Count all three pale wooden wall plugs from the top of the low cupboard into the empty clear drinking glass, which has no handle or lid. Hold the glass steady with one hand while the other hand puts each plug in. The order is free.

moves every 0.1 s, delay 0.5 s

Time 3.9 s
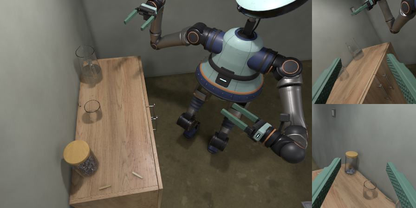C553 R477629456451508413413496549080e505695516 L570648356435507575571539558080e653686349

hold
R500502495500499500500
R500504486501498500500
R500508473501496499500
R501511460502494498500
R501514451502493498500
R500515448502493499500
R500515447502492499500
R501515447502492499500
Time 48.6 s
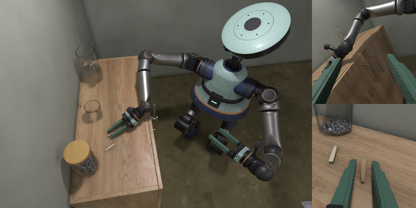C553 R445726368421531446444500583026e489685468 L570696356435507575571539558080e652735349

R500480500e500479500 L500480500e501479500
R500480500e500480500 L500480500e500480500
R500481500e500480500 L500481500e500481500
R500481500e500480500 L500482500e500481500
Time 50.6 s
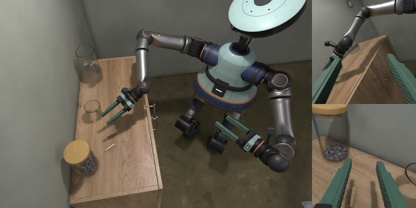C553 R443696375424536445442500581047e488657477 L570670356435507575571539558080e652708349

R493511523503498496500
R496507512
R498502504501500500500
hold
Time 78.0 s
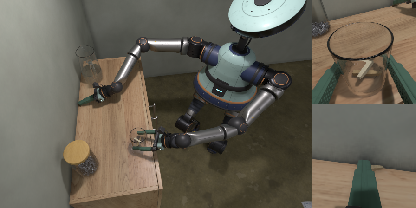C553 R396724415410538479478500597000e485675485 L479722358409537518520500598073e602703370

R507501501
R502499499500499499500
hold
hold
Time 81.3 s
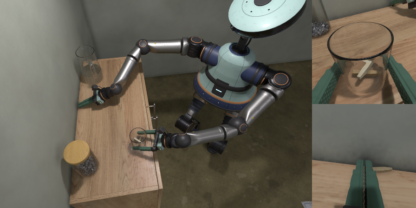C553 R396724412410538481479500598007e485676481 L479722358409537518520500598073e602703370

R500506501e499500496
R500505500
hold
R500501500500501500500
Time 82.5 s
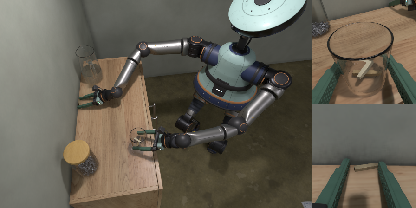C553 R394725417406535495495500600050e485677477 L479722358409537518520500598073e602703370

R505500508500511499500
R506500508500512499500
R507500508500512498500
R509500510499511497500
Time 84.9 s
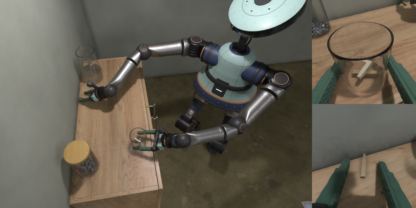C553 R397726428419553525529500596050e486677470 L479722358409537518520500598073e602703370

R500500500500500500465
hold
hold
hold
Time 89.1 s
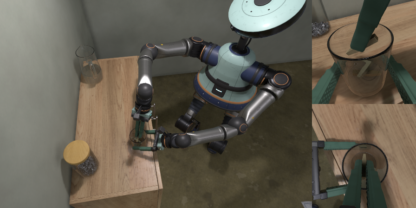C553 R484709356485591462407500536007e494662451 L479722358409537518520500598073e602703370

hold
R500500500500500500513
hold
hold
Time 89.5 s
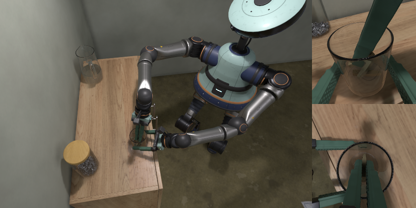C553 R484715356485591462407500536007e494665450 L479722358409537518520500598073e602703370

hold
hold
hold
R500495501
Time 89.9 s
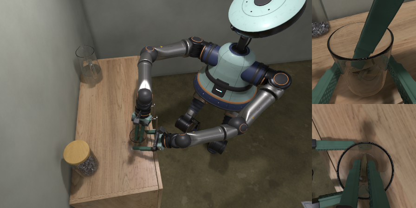C553 R484715356485591462407500536016e494665450 L479722358409537518520500598073e602703370

R501488502
R502477503
R502465505
R503457508499500500500
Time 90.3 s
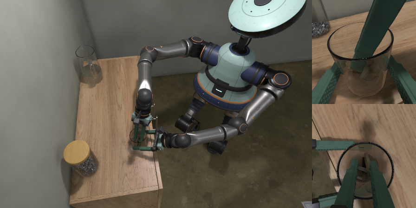C553 R484715356485591462407500536020e494665450 L479722358409537518520500598073e602703370

R506457512497500501500
R512465519494500503500
R518478529490500504500e487492544
R523490536488499504500e486499553
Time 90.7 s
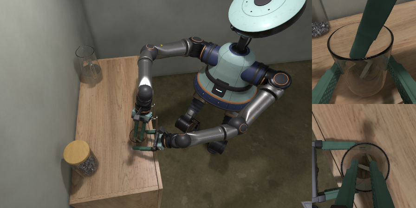C553 R484708357485591462407500536020e494663451 L479722358409537518520500598073e602703370

R525500539489499504500
R523504534490500503500
R517503525493500502500
R510502515496500501500
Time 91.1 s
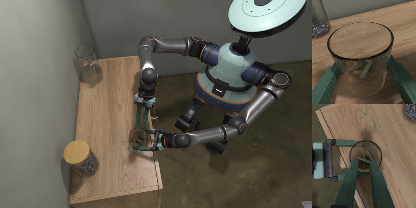C553 R488691364482588455407499536020e493656457 L479722358409537518520500598073e602703370

R504501505
hold
hold
R500501500
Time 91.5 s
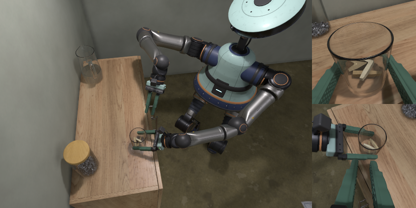C553 R497691379477578442407500536020e488657479 L479722358409537518520500598073e602704370

R500501500500500500540 L500500500500500500510
R500500500500500500540
R500500500500500500540
R500500500500500500540
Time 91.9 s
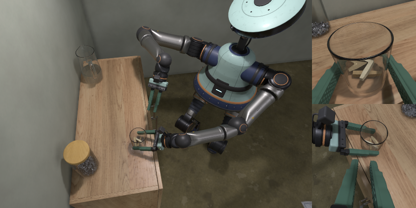C553 R499691381477576440407500536020e487659484 L479722358409537518520500598073e602704370

R500500500500500500536
hold
hold
hold
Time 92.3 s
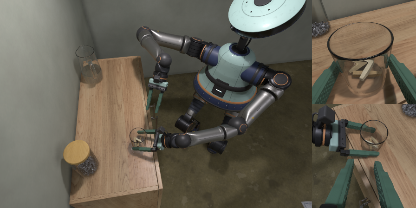C553 R499691381477576440407500536039e487659484 L479722358409537518520500598080e602704370

hold
hold
hold
L505498499
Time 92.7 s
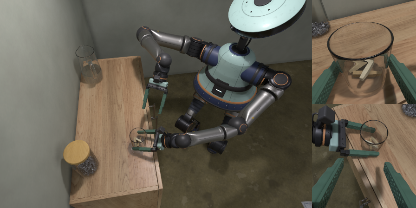C553 R499691381477576440407500536075e487659484 L479722358409537518520500598080e602704370

L511496497
L519493495
L525490495
L529488495
L530488494
L530487494
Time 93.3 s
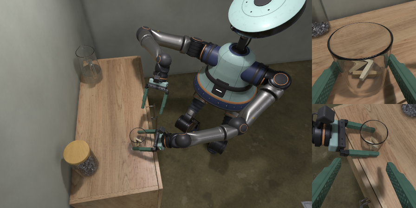C553 R499691382477576440407500536080e487659484 L480721358409537518520500598080e602704369

L530486494
L529483494
L527482494e522501491
L521485496
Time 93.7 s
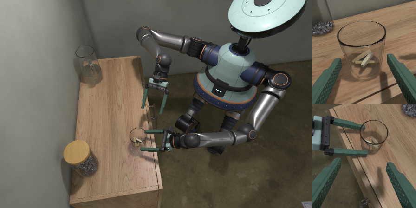C553 R499691381477576440407500536080e487659484 L490717356409537518519500598080e613707361

L514490498
L507495499
hold
hold
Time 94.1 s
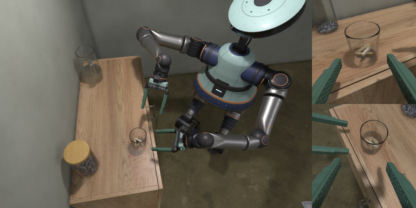C553 R499691381477576440407500536080e487659484 L504711353409538518519500598080e625708354

hold
hold
hold
hold
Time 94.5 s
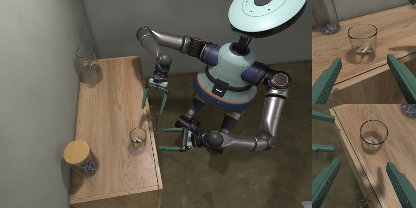C553 R499691381477576440407500536080e487659484 L510706352409537518519500598080e631708353

hold
hold
hold
hold
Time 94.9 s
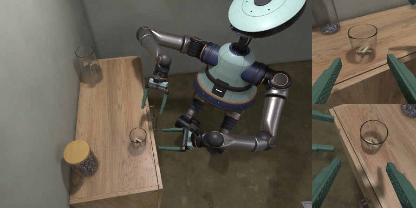C553 R499691381477576440407500536080e487659484 L510706352409537518520500598080e631708353

hold
hold
hold
hold
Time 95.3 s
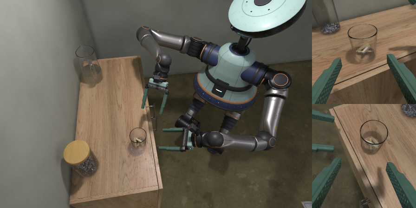C553 R499691381477576440407500536080e487659484 L510706352409537518520500598080e631708353

done
